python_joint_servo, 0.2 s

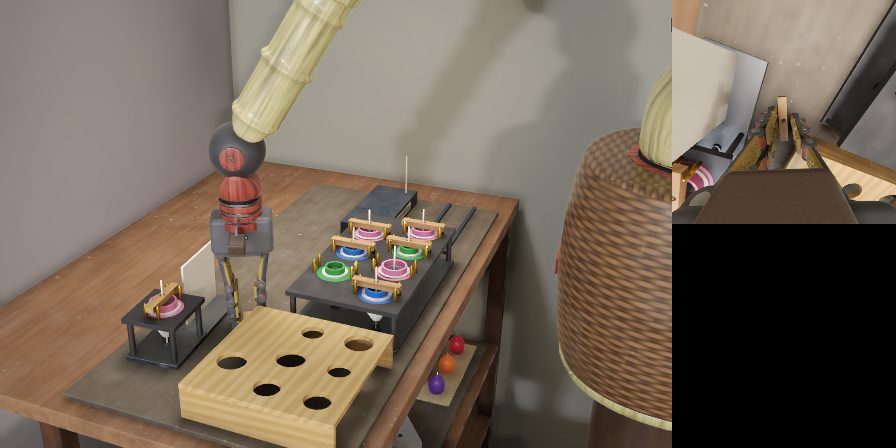R joints -19 46 36 65 0 32 82, 643 208 30, -1 0 -100, -89 -45 1, 22. Torso joints 419. Base. Camera 89 1158 687, 36 -84 -41, -92 -39 0
arm.servo_j([-0.327, 0.811, 0.633, 1.142, -0.002, 0.556, 1.429])
arm.gripper.move(0.022)
torso.move(0.419)
base.move(0.000, 0.000, 0.000)

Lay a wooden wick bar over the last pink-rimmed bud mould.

arm.gripper.move(0.009)
